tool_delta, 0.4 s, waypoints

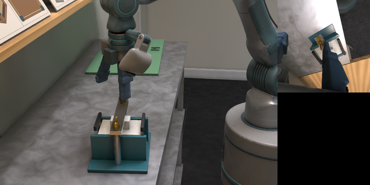R -50 426 940, 0 100 2, 65 1 -76, 90. Base. Camera 574, -1 41 91, 100 2 0

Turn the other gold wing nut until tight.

R495462501500499480500 B500500500
